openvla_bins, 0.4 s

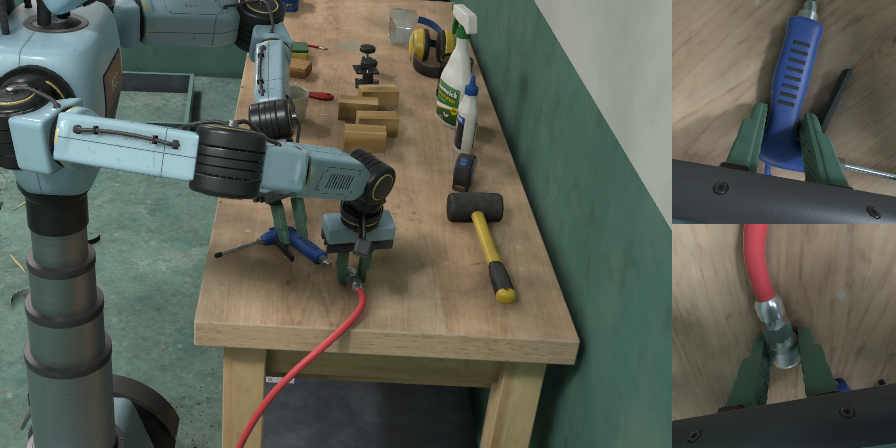R 26 86 1699, -10 77 63, -97 7 -24, 25. L -77 18 1799, 17 96 24, -75 28 -59, 30. Camera 930, 7 -87 -49

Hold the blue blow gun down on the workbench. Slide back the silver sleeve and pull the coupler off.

133 127 129 126 130 130 1 128 128 128 128 128 128 0
